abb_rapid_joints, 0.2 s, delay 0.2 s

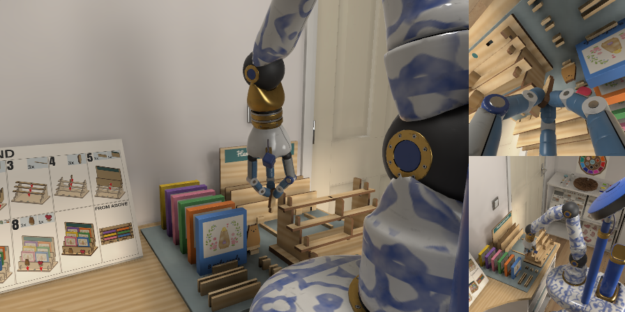R joints 7 10 6 131 -25 31 -6, 430 -57 179, 17 -20 -96, 89 45 6, 3, tips 0 -11 146, 6 6 144, -6 6 144. Torso joints 585. Base. Camera -114 326 382, 86 -47 -19, -48 -88 -1
MoveAbsJ [6.6,10.4,5.9,130.7,-25.0,31.4,-6.3], vmax, fine, tool0;
g_MoveTo 2.5;
Set_thumb [0.0,-11.2,146.0];
Set_index [5.6,5.8,143.8];
Set_middle [-6.3,5.8,143.8];
Set_torso [585.0];
Set_base [0.0,0.0,0.0];

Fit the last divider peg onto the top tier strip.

MoveAbsJ [15.4,4.9,7.7,128.7,-15.1,34.4,-39.1], vmax, fine, tool0;
g_MoveTo 0.0;
Set_thumb [0.0,0.1,140.0];
Set_index [-3.0,-1.8,137.4];
Set_middle [3.2,-1.8,137.2];
